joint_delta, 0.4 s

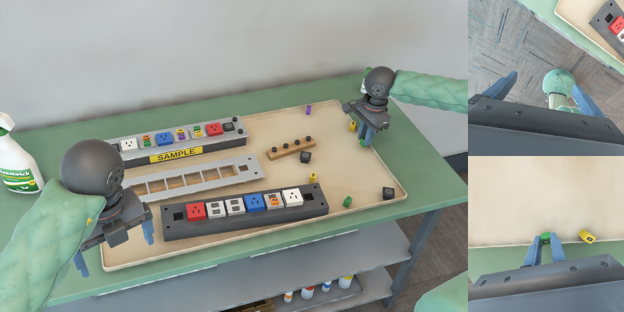R joints 113 71 -113 107 96 -86 -48, 707 -493 44, 0 0 -100, 99 -13 0, 19. L joints 118 68 -84 122 -63 110 -120, 545 343 313, 0 0 -100, 0 -100 0, 110. Torso joints 447. Camera 52 432 1004, 59 -40 -70, -55 -83 1

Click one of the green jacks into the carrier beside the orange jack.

R545479519508540452436489
